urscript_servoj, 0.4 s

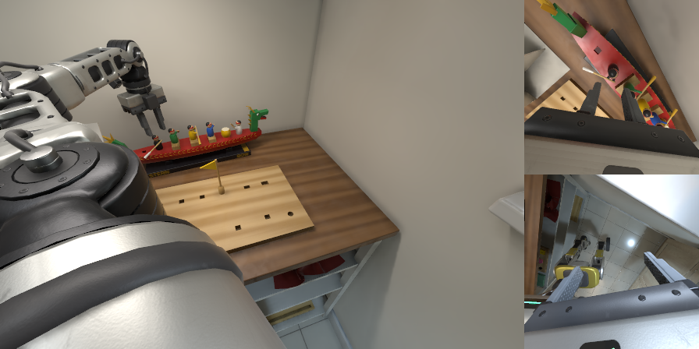R joints -8 134 49 115 -36 96 -145, 280 -210 404, 0 0 -100, 30 -95 0, 110. L joints 90 104 -87 59 -91 92 -116, 189 734 158, 1 0 -100, 95 32 1, 38. Torso joints 480. Base. Head 52 42. Camera 92 66 481, 46 59 -66, 78 -62 0
servoj([-0.1462, 2.3363, 0.8552, 2.0152, -0.6220, 1.6778, -2.5393]) # right
rq_move(0) # right
servoj([1.5689, 1.8136, -1.5188, 1.0259, -1.5879, 1.6090, -2.0282]) # left
rq_move(168) # left
set_torso([0.480])
set_base([0.000, 0.000, 0.0000])
set_head([0.9001, 0.7256])

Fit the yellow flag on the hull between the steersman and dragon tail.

servoj([1.6156, 1.9349, -1.4870, 1.5220, -1.5898, 1.6924, -1.3147]) # left
rq_move(191) # left
set_base([0.000, 0.000, 0.0001])
